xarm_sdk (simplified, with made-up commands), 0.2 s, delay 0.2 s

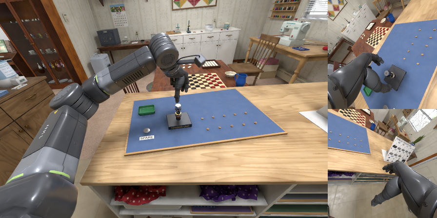R 428 -264 300, 0 0 -100, 100 0 0, 96, tips 15 -12 123, 21 106 124, 4 106 125, -13 107 122, -28 104 102. L 595 258 208, 0 0 -100, -100 -10 0, 74, tips 15 -3 125, 24 -92 126, 6 -92 125, -10 -41 66, -22 -39 59. Base. Head 31 29. Camera 160 53 492, 66 46 -60, 52 -85 -8
right.set_servo_cartesian([428.4, -263.7, 300.0, -179.8, -0.1, 90.1])
right.set_gripper_position(850)
right.move_thumb(15.0, -12.0, 123.1)
right.move_index(21.1, 105.6, 124.2)
right.move_middle(4.0, 106.3, 125.3)
right.move_ring(-12.5, 106.7, 121.6)
right.move_little(-28.1, 104.4, 102.2)
left.set_servo_cartesian([595.2, 258.0, 208.4, 179.8, 0.0, -84.4])
left.set_gripper_position(659)
left.move_thumb(15.3, -2.7, 124.5)
left.move_index(23.6, -92.1, 125.8)
left.move_middle(5.8, -92.2, 125.4)
left.move_ring(-10.2, -40.6, 65.7)
left.move_little(-21.5, -38.8, 59.4)
base.move(0.0, 0.0, 0.0)
head.move(31.5, 28.6)

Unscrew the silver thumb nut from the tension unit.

right.set_servo_cartesian([428.4, -263.9, 299.9, -179.8, -0.1, 90.1])
left.set_servo_cartesian([622.4, 284.4, 169.7, 180.2, 0.1, -83.0])
left.set_gripper_position(556)
left.move_thumb(15.3, -7.9, 124.5)
left.move_index(23.6, -87.1, 125.8)
left.move_middle(6.3, -85.6, 125.4)
left.move_ring(-10.2, -40.8, 65.6)
left.move_little(-21.2, -38.8, 59.2)
base.move(-0.3, 0.1, 0.0)
